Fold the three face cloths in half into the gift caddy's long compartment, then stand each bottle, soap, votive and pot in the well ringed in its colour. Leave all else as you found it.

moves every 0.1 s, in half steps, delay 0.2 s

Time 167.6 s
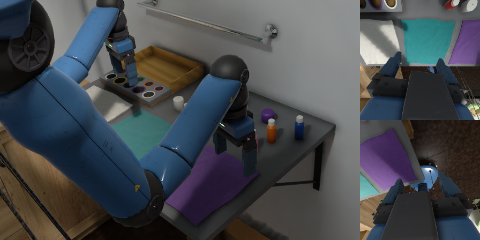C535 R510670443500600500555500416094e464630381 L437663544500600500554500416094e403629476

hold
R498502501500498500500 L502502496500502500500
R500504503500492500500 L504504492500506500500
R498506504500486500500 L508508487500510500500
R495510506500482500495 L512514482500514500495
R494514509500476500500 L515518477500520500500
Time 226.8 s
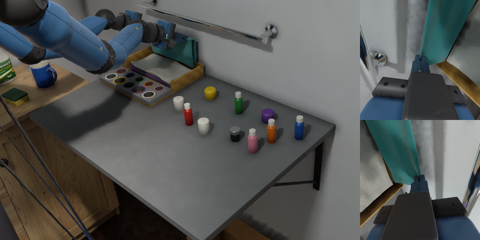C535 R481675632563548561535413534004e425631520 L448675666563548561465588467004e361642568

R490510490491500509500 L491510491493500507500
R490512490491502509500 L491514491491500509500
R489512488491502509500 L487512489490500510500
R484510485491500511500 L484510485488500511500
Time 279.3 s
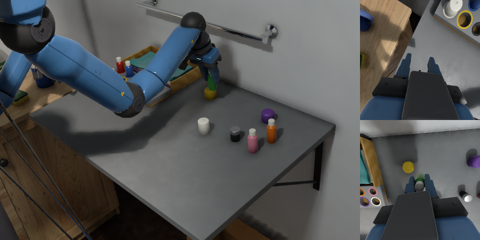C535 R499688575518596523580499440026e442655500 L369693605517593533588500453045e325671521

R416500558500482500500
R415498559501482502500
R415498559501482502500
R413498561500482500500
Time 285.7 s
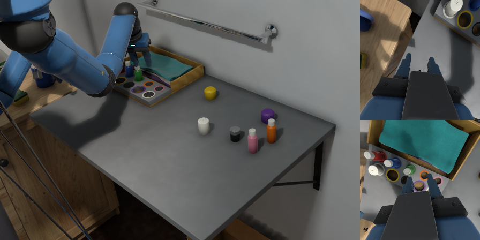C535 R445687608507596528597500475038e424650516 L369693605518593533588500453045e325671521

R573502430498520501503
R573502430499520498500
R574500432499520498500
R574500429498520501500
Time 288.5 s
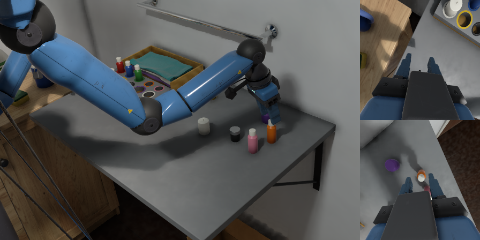C535 R543692515523597510539500408044e458656479 L369693605518593533588500453045e325671521

hold
R500506500
R500514500
R500524500
R503530500
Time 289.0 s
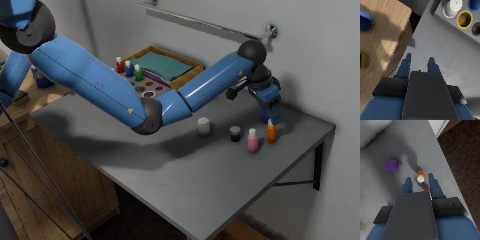C535 R543693515523597510539500408044e458656479 L369693605518593533588500453045e325671521

R503532500
R502532499
R502528499
R502522499
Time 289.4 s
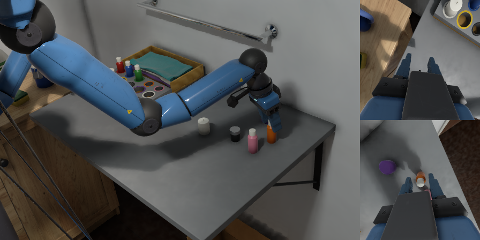C535 R543701515523597510539500408044e457656478 L369693605518593533588500453045e325671521

R500516500
R500512500
hold
hold
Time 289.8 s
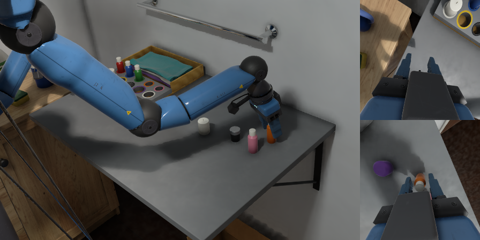C535 R544705515523597510539500408044e457657478 L369693605518593533588500453045e325671521

R500500500500500500486
hold
hold
hold
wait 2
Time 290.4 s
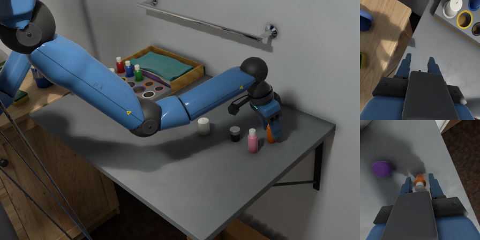C535 R544705515523597510539500408040e457657478 L369693605518593533588500453045e325671521

R500498500500500500490
hold
hold
hold
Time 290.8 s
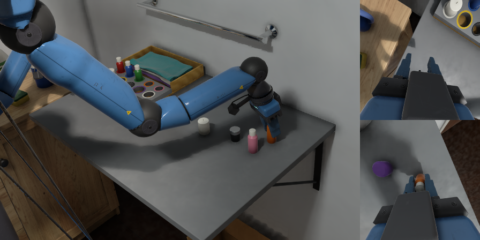C535 R544705515523597510539500408026e457657478 L369693605518593533588500453045e325671521

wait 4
R500490500
R500480500
R498468501
R497460502
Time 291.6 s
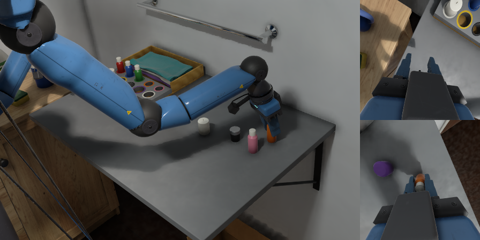C535 R544703515523597510539500408026e457656478 L370693605517593533588500453045e325671521

R488452511500496500500
R478448521500492500500
R463458534500490500500
R450472546500486500500
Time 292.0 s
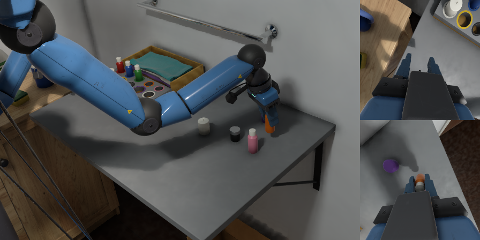C535 R541693517523597511542500409026e457656479 L370693605517593533588500453045e325671521

R444486553500484500500
R444496555500482500500
R442500557500482500500
R438500557501482502500
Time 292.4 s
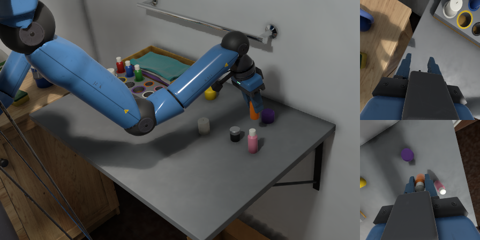C535 R529689529522597513552500415026e451658483 L369693605517593533588500453045e325671521

R435500560501482502500
R434498562500482500500
R431500565500482500500
R430500568500482500500
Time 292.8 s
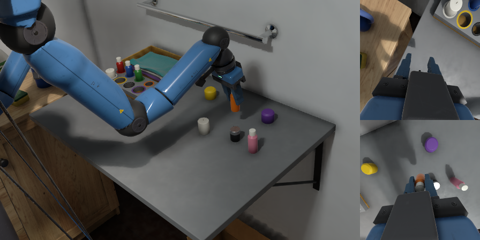C535 R515689542520597516563500423026e445660486 L370693605517593533588500453045e325671521

R429500569500482500500
R427498570501482502500
R426498571501480502500
R427500570500480500500
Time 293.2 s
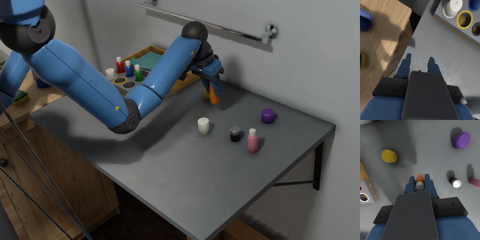C535 R500689557518597519573500432026e439661491 L369693605517593533588500453045e325671521

R427500570500482500500
R426498568501482502500
R426498568501482502500
R428500567500482500500
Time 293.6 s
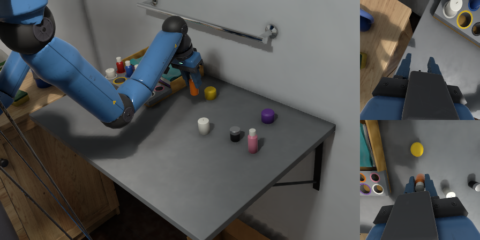C535 R483689573515597521583500444026e435660497 L369693605517593533588500453045e325671521

R430498568500482500500
R431498565501482502500
R434498562501482502500
R436500559500482500500
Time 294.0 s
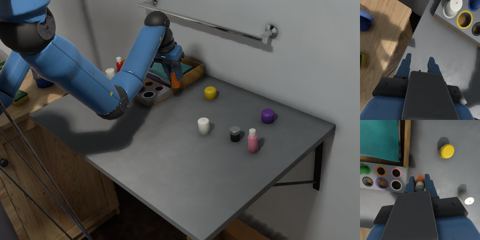C535 R468689588511597523590500455026e430657505 L369693605517593533588500453045e325671521

R438498557502482499500
R441500555502482499500
R443504554501482502500
R446508551501484502500
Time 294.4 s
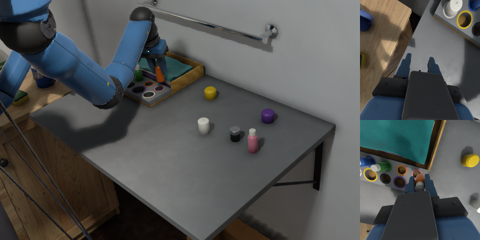C535 R454689601509597524595499468026e427652512 L369693605517593533588500453045e325671521

R458516540500488500500
R470524527500490500500
R485526513
R495522504
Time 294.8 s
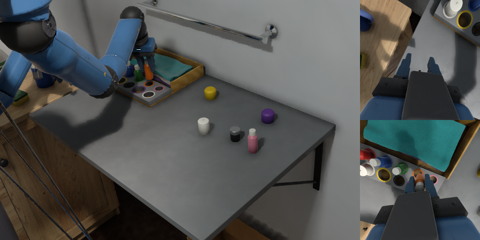C535 R444693610506597525598500478026e424648518 L369693605518593533588500453045e325671521

R499516498
R499512498
R500506500
hold
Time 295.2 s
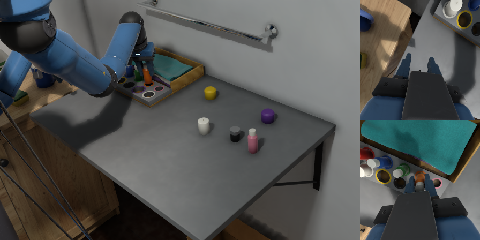C535 R444697610506597525598500478026e423649518 L370693605517593533588500453045e325671521

hold
R500500500
R500502500
R499504498
R499506498
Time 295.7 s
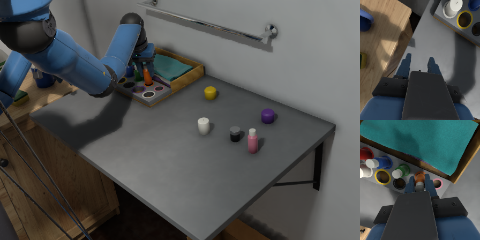C535 R444698610506597525598500478026e423648518 L369693605518593533588500453045e325671521

R500506500
R500506500
R500506500
hold
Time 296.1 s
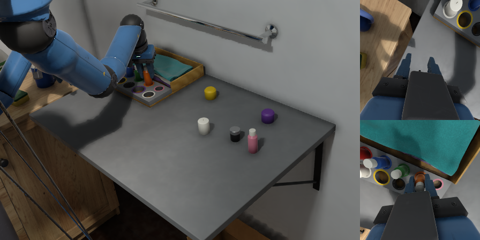C535 R444699610506597525598500478026e423649518 L369693605518593533588500453045e325671521

R500502500
hold
hold
hold
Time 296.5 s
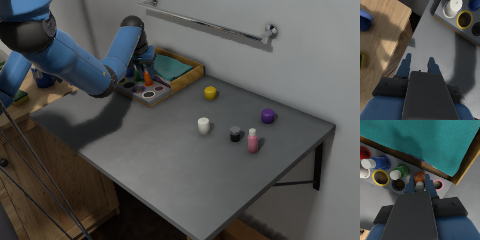C535 R444700610506597525598500478026e423649518 L369693605518593533588500453045e325671521

R500504497
R500508497
R500512500
R500512500
R500508500
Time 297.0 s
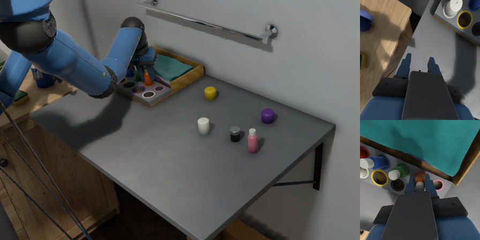C535 R444702610506597525598500478026e423649518 L369693605518593533588500453045e325671521

R500506500
hold
hold
R500504500500500500514
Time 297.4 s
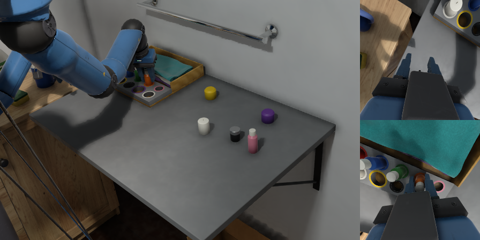C535 R444703610506597525598500478026e423649518 L369693604518593533588500453045e325671521

R500504500500500500512
hold
hold
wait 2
R499498498
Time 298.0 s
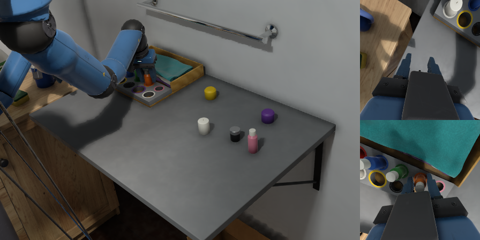C535 R444704610506597525598500478038e423649518 L369693605518593533588500453045e325671521

hold
hold
hold
R500486500
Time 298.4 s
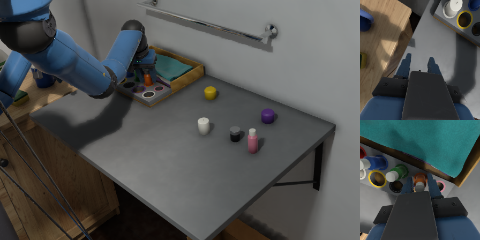C535 R444704610506597525598500478038e423649517 L369693605518593533588500453045e325671521

R497474500
R495462496
R498456494
R501452492
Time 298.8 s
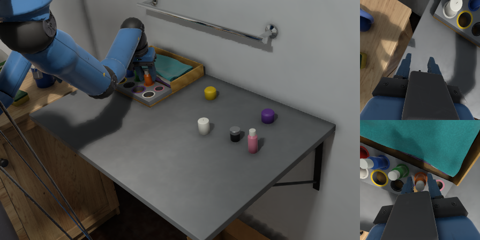C535 R443700610506597525598500478038e423649517 L370693605518593533588500453045e325671521

R508456487500504500500
R532466462500510500500
R555476436500516500500
R563490423500520500500
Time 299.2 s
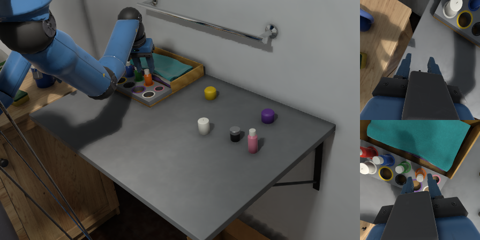C535 R445690607506597525597500476038e424651515 L369693605518593533588500453045e325671521

R563498423498520501500
R562500425498520501500
R562500425500522500503
R562502425499522498500
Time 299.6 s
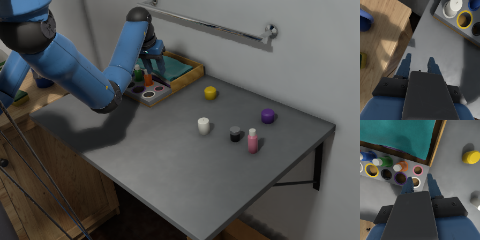C535 R458688591509597524593500463038e428657504 L370693604518593533588500453045e325671521

R562502425499520498500
R562500425500520500500
R563500423498520501500
R563500423497520500500
